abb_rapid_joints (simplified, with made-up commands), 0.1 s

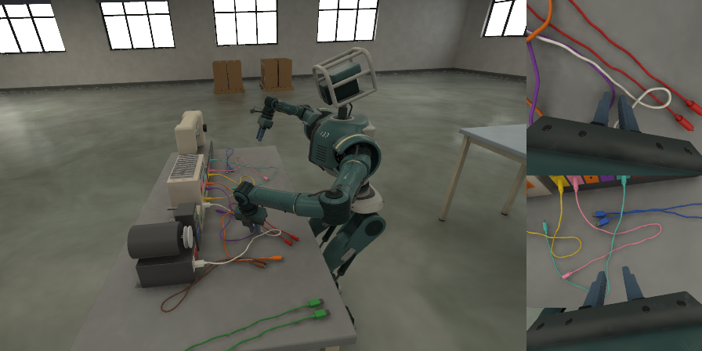R joints 137 96 -113 130 -87 91 26, 356 -370 172, 37 7 -93, 17 -99 0, 29. L joints 83 59 -90 98 -77 82 -81, 439 258 18, -14 -27 -95, -88 47 0, 16. Torso joints 342. Base. Camera 481 1107 672, -9 -89 -45, -99 11 -3
T_ROB_R: MoveAbsJ [137.2,95.7,-112.8,130.2,-87.2,91.3,26.2], v10, fine, tool0;
T_ROB_R: g_MoveTo 29.5;
T_ROB_L: MoveAbsJ [83.4,59.4,-90.4,98.1,-76.6,81.5,-81.3], v10, fine, tool0;
T_ROB_L: g_MoveTo 15.7;
Set_torso [342.3];
Set_base [0.0,0.0,0.0];

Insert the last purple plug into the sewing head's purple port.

T_ROB_R: MoveAbsJ [137.1,95.6,-112.9,130.1,-87.2,91.2,26.2], v10, fine, tool0;
T_ROB_L: MoveAbsJ [82.6,59.3,-90.5,97.9,-76.9,80.8,-81.6], v50, fine, tool0;
Set_base [0.3,-0.1,0.0];
